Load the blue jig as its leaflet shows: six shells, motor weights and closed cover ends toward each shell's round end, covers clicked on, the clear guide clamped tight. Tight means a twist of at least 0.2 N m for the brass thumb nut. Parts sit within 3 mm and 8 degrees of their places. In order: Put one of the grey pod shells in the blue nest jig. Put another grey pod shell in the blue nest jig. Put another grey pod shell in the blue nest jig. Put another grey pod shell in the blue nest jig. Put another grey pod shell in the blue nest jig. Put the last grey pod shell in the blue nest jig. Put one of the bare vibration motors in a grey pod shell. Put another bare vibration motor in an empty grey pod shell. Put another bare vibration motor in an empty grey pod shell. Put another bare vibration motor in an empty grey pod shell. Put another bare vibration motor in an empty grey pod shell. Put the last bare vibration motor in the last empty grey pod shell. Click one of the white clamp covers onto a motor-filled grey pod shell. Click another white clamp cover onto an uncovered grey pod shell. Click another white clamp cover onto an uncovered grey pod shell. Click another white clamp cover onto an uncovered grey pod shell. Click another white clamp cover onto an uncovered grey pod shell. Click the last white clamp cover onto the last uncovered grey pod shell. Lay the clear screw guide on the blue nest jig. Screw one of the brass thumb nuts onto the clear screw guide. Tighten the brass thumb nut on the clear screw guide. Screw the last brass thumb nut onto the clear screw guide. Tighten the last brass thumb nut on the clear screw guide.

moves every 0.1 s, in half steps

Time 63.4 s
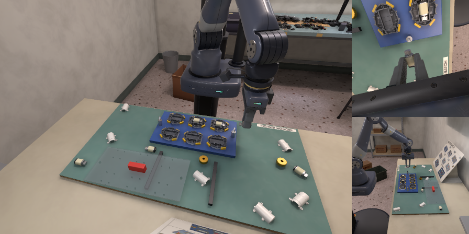C539 R547597359500600500521499598017e541484423

R388512482499514502500
R409534485499510502500
R439546490499506502500
R471542498500504500500
R493528501
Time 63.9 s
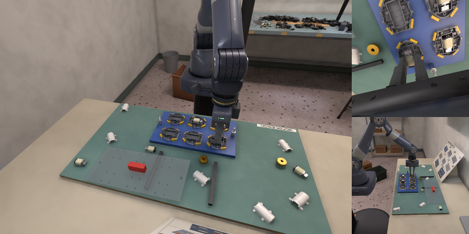C539 R530606356500600500528500596017e533488416

R499512502
hold
hold
hold
R500502500
R500506500
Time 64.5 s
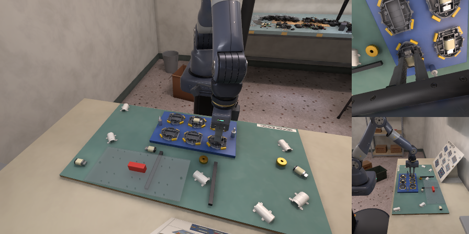C539 R530608356500600500528500596017e532489415

R499510502
R499512502
R499512502
hold
R499502502
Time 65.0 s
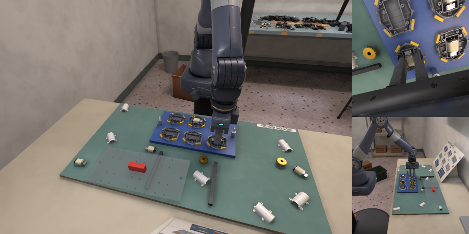C539 R530611356500600500528500596017e532490414

hold
hold
hold
R501498503500500500515
hold
R499498502
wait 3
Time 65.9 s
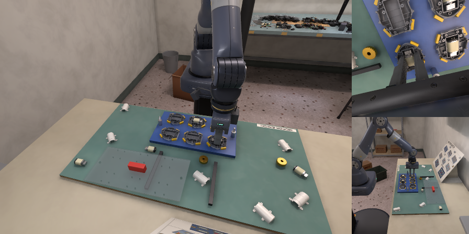C539 R530611356500600500528500596020e532490413

hold
hold
R499494502
R499486502
R505478499498502499500
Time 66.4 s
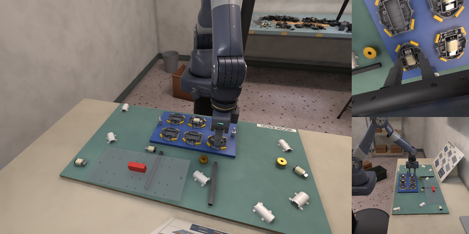C539 R530610356500600501528499596032e532490414

R516476493498506499500
R541480480500516500500
R574488464500528500500
R597496452500536500500
R607500446500540500500
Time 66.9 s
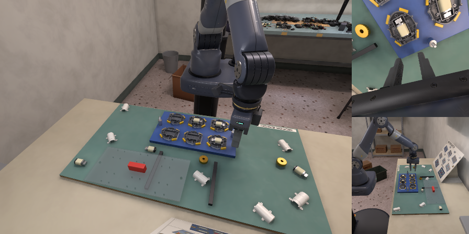C539 R545605348500600500546500589032e540491412

R610500445500542500500
R610498445501542498500
R606502448501540498500
R603512448498540499500
R584516458498532499500
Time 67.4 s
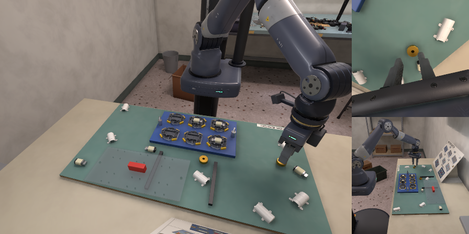C539 R575607332499600500577500564032e555504402

R552516474499520497500
R523510488499510497500
hold
R499498502
hold
hold
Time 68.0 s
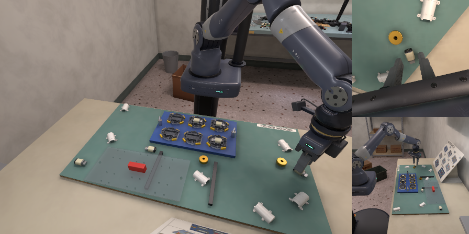C539 R583609328500600500583500556032e559510399

R499510502
R498522499
R498524499
R499516502
R498508503
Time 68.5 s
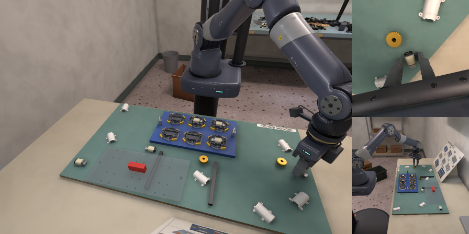C539 R583615328500600500583500556032e559512397

hold
R499498502
hold
R499498502500500500468
hold
hold
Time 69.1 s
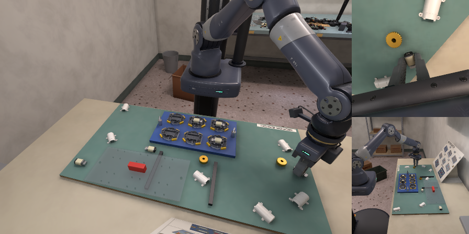C539 R582615328500600500583500556018e559512397

hold
hold
hold
R499494502
R498478503
R493460505500506500500
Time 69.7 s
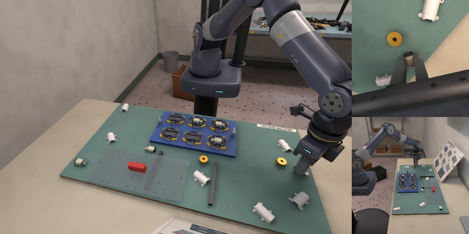C539 R582612328500600500583500556017e559511398

R471448514500526500500
R449446524500548500500
R426464536500570500500
R409486542502588501500
R403498546502594501500
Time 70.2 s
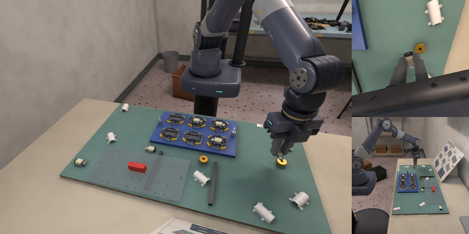C539 R564603336500600500600500498017e550499405

R403498546500596500500
R404498547500594500500
R402498547500596500500
R404498544502594501500
R404498544502594501500
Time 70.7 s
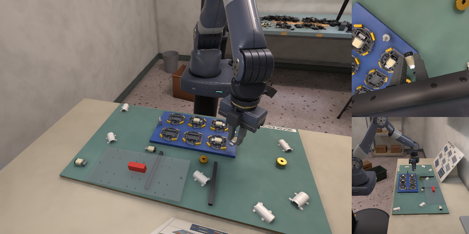C539 R538603349500600500560500420017e537490413

R404498544500594500500
R403498546500594500500
R408502544502588501500
R417508540502582501500
R440518528500560500500
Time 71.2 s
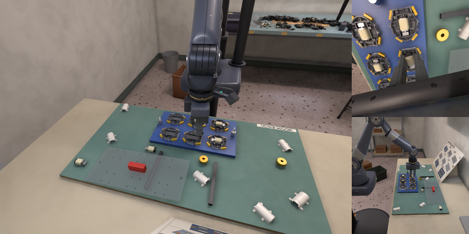C539 R515604359500600500486500401017e526486419

R469524514499532502500
R489518507
R496506502500502500500
hold
R499498502500500500500
hold
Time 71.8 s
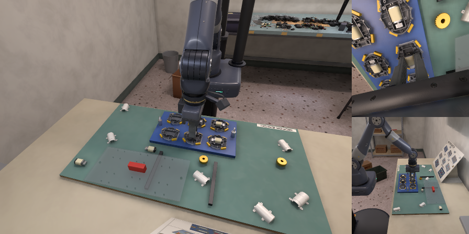C539 R511608361500600500472500404017e523487418

hold
R502500501
R502504501
R502508501
R499510502
R499508502
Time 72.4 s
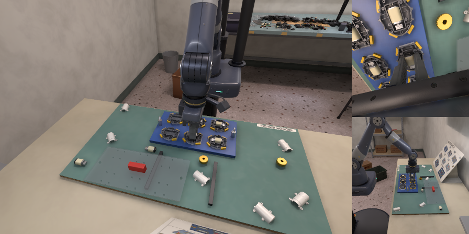C539 R511609361500600500472500404017e523488417

R499506502
hold
hold
hold
R499498502500500500515
hold
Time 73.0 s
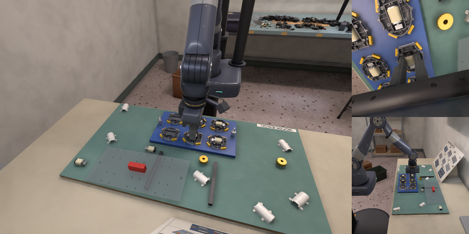C539 R511610361500600500472500404022e523489417

hold
hold
R496490500
R486472497
R464466491
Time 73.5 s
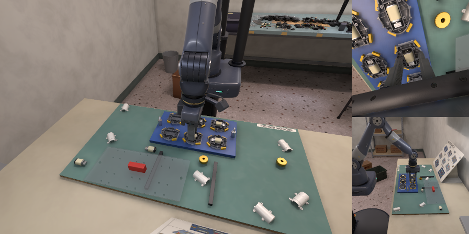C539 R510609361500600500472500404032e523488418

R437476485500498500500
R415488479
R405496476
R408502475
R410508476500498500500
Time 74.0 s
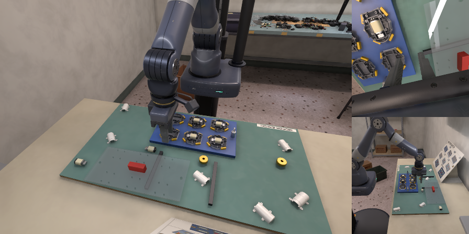C539 R490604356500600500473500404032e512492415

R428516482
R455524490
R480522495
R494510499
R499502502
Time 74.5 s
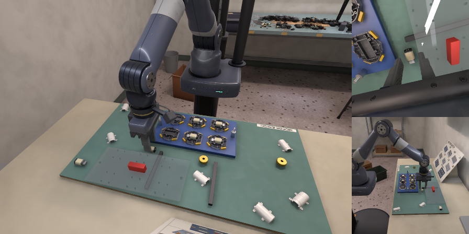C539 R476610352500600501474501403032e506498411

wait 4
R502498501
hold
hold
R501498503
hold
R501500503
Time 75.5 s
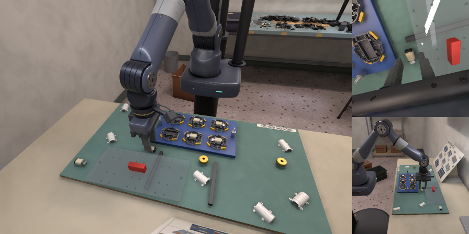C539 R477610352500600500474500403032e506498411

R499510502
R500520504
R500522504
R501518503
hold
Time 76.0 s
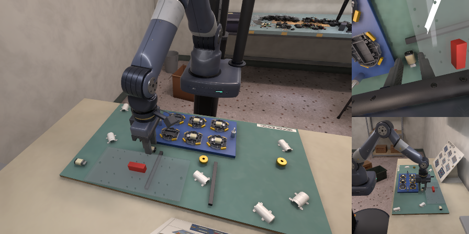C539 R476613352500600500474500403032e505500410

R499508502
hold
hold
R501500503500498500516
R499490502500492500500
R499480502502474501500
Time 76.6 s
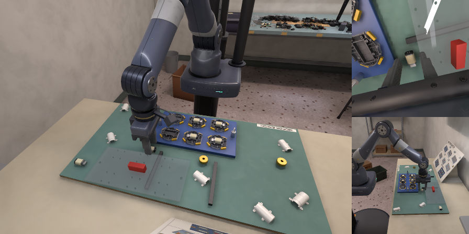C539 R477613352500600499475499403037e505499410

R499474502501450503500
R499482502499426502500
R498492503500412500500
R496498502500406500500
R496498502500402500500
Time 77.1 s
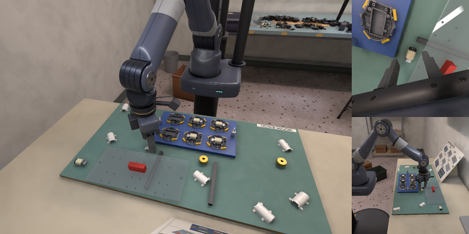C539 R476609352500600500544500410048e506498412

R496498502500402500500
R499498502499406502500
R499498502499420502500
R499498502500438500500
R499500502500464500500
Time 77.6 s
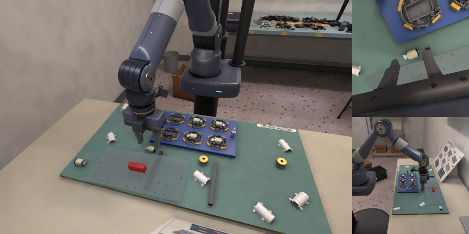C539 R475609352500600500595500469048e506498412

R499500502500488500500
hold
hold
R501510503
R501522503
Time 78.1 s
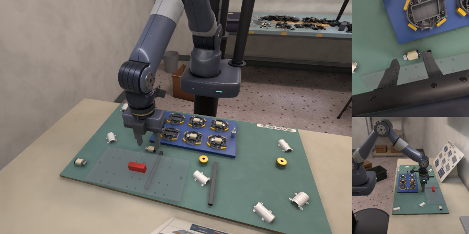C539 R475611353500600500597500474048e505498411

R499524502
R499520502
hold
hold
R502498501
hold
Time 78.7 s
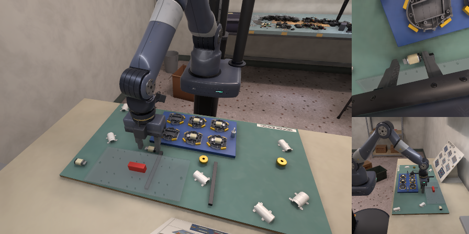C539 R475615353500600500597500474048e504500410

R501500503500498500460
R499498502500498500460
R499498502500500500460
R499498502500500500464
R501496503
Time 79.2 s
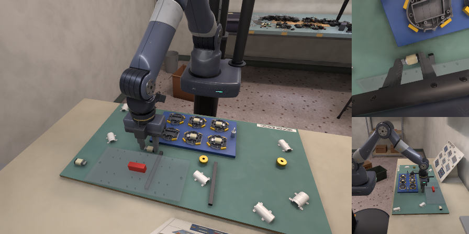C539 R475615353500600500597500475035e504500409

R501480503
R506462506
R525452521
R543456541500502500500
R561472555500504500500
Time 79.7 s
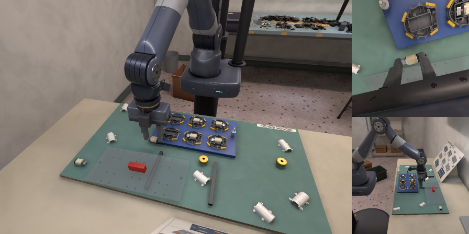C539 R479607355500600500597500475034e509493416

R567492561
R550510545
R529518526
R512514511
hold
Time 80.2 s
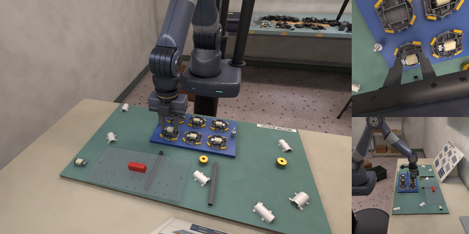C539 R492607367500600500596500473034e514487421

R499500502
hold
R499498502500502500500
hold
R499500502
R500504504
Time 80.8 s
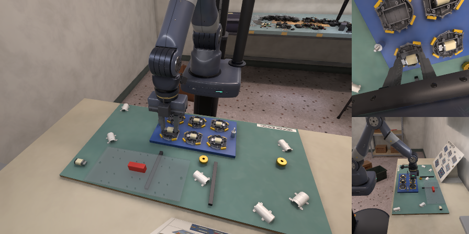C539 R491607367500600500596500473034e514488421

R500508504
R498512503
R499512502
R499508502
R502504501
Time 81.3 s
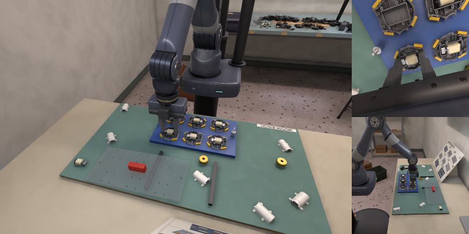C539 R491610367500600500596500473034e514489419

hold
hold
R499498502
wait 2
R499498502498498499510
hold
R499500502500500500500
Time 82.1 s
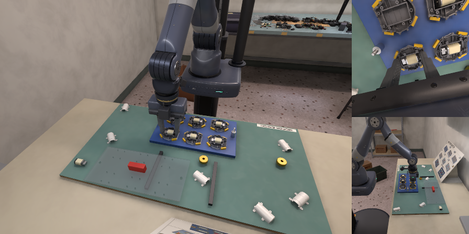C539 R491611367500600500596500473041e513489420

hold
R502496501
R502482501
R497470501
R488474498500508500500
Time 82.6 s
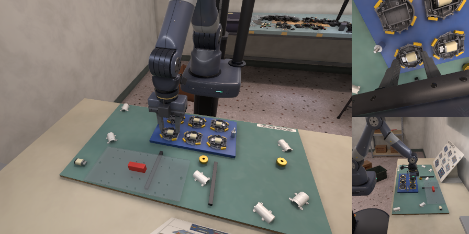C539 R491607367500600500596500473044e514487421

R473486491500518500500
R439494477500538500500
R409498466500558500500
R389500460500570500500
R384500457500574500500
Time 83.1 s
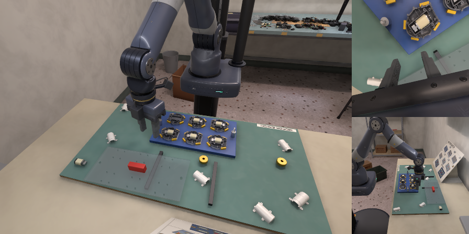C539 R472605360500600500577500436044e505493417

R381500455500578500500
R381500455500578500500
R381498455500576500500
R385498455499574502500
R395500458499568502500
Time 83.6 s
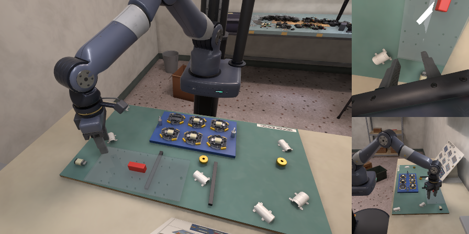C539 R440606348501600500514500401044e488513409

R405502464499560502500
R426510472499548502500
R456520484499530502500
R479518493499514502500
R493508496
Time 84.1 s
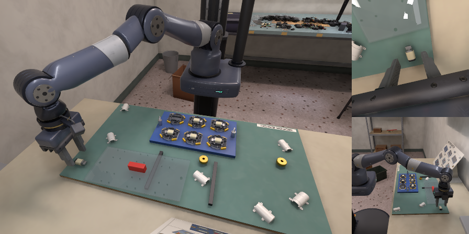C539 R423609341500600500476500403044e478534404

hold
R502498501498500499500
hold
R499498502500500500487
R503504502
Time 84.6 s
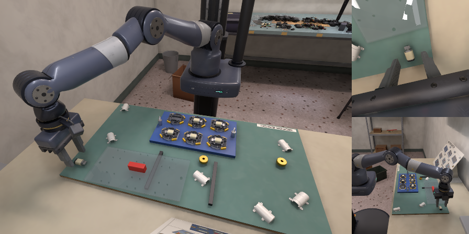C539 R423610341500600500476500403043e477535404

R507516504500504500500
R505520503
R502520501
R502514501
hold
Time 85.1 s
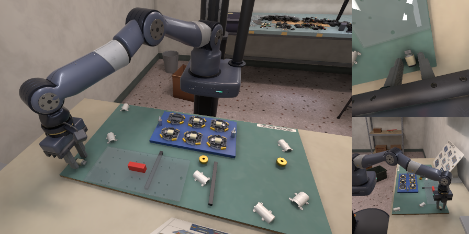C539 R423614341501600500474500403031e477536403

hold
R502498501499500502468
hold
R501498503500500500500
hold
